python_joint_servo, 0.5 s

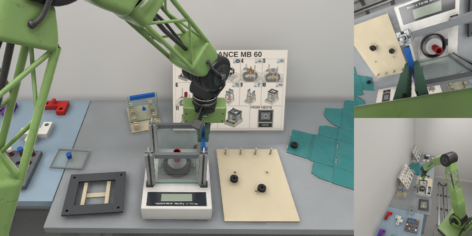R joints 11 26 113 0 41 -44, 731 -136 177, 1 0 -100, -54 84 -1, 9. Torso joints 577. Base. Camera 141 -451 814, 64 44 -64, 56 -83 -1
arm.servo_j([0.199, 0.457, 1.969, -0.004, 0.710, -0.762])
arm.gripper.move(0.009)
torso.move(0.577)
base.move(0.000, 0.000, 0.000)

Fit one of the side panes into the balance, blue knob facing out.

arm.servo_j([0.199, 0.469, 1.979, -0.005, 0.687, -0.762])
arm.gripper.move(0.000)
